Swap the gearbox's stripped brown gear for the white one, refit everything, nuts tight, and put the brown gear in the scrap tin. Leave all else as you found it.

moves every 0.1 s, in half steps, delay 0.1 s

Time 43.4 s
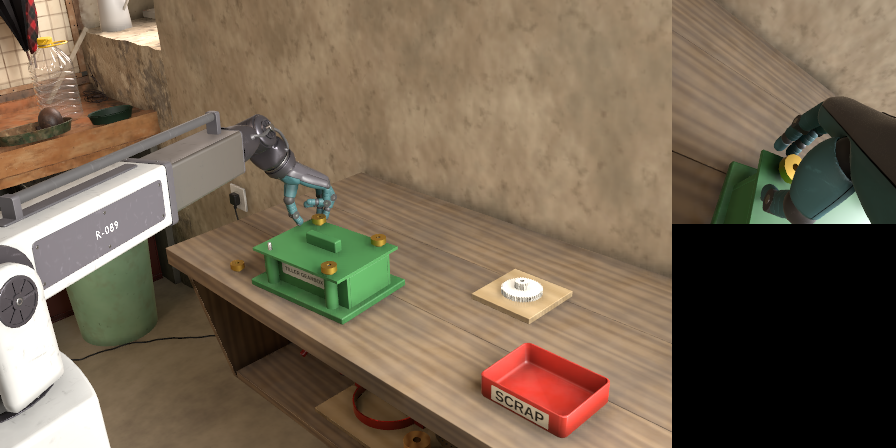C525 R472661608500600500585500552039t515522622i524574623m506577623r492531578l482532570e442609566

R469500484i500499500m500493499
R476500472m500492499
R490500463m499491499
R507500461m498492499
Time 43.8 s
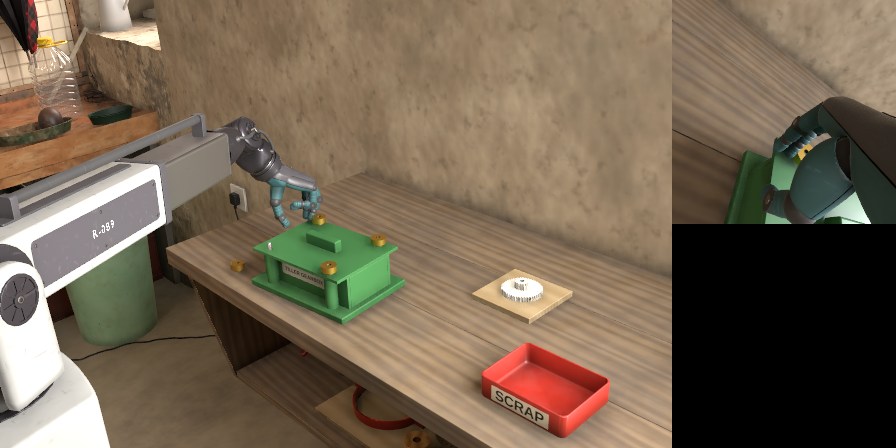C525 R465661605500600500585499553036t515522622i524573623m508574623r492531578l482532570e436609564

R518502466
R525502471m499501500
R523502475m499504500
R530500480i500503500m500505500
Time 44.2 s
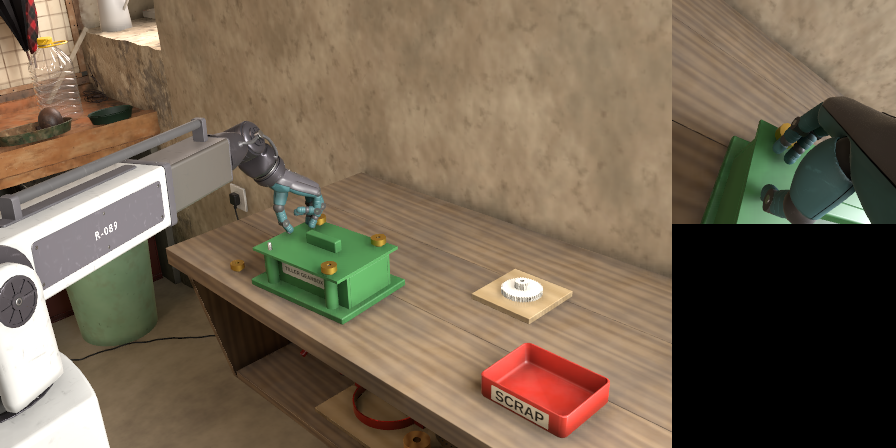C525 R468661598500600500585500552032t515522622i524571623m506568622r492531578l482532570e438609557

R536500486m500504501
R536500501i500507501
R532502514i500509501
R522502527i501510501
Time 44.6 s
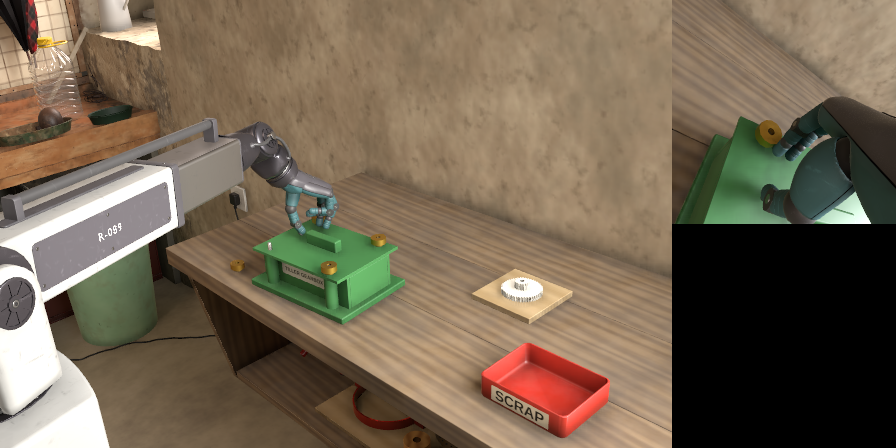C525 R475661596500600500585500552033t515522622i523567622m506573623r492531578l482532570e443608555

R511500533i501510501
R505498538
R502498535i501502500
R502498523i500497500
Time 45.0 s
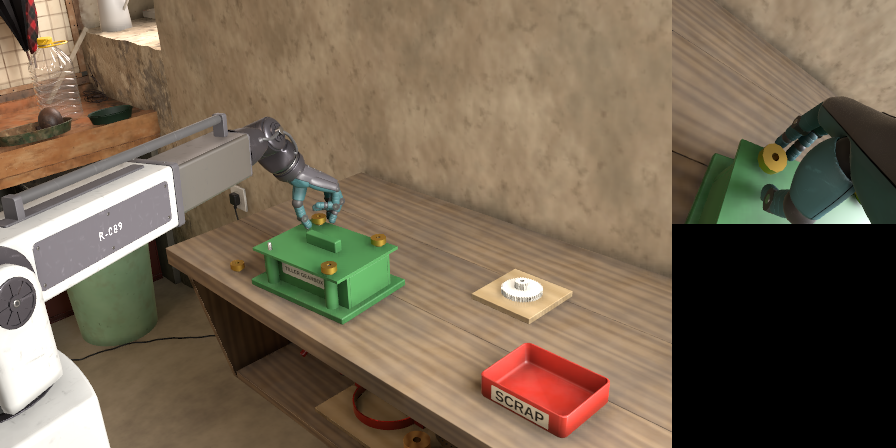C525 R477661602500600500585500552038t515522622i523578623m506573623r492531578l482532570e446608562

Ri500495500
hold
hold
R503500500500502500500
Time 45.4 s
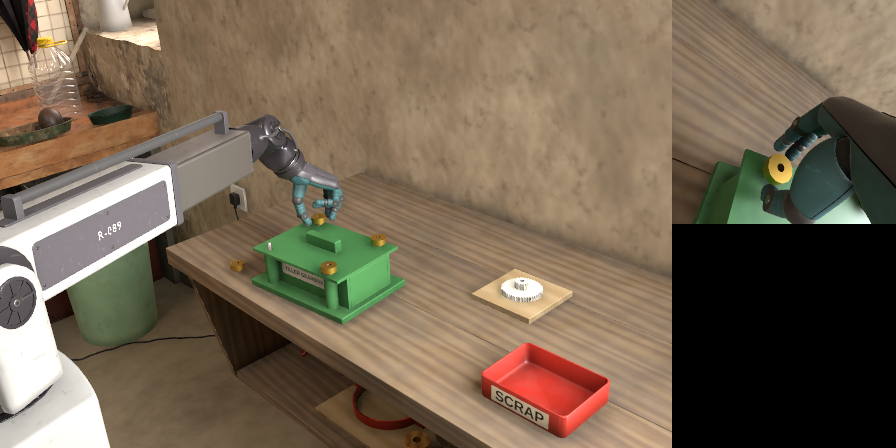C525 R477661605500600500585500552036t515522622i524574623m506573623r492531578l482532570e446608564

R503500500500506500500
R501500498500512500500
R501498498500520500500
R500500500500544500500
